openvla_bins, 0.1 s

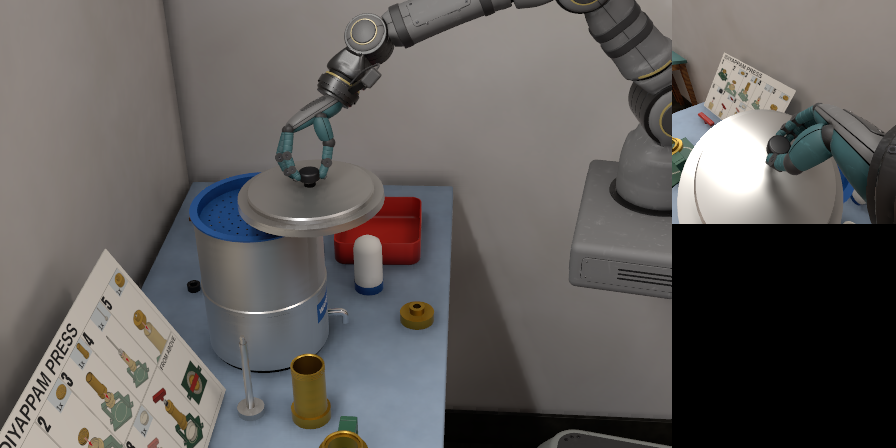R -39 -75 1455, 8 100 3, -99 9 -6, 24, tips 13 21 104, 18 57 105, 3 59 105. Base. Camera 1780, -5 -85 -53

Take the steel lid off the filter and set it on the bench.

145 132 119 127 121 123 30 128 128 128 128 128 128 128 128 128 128 128 128
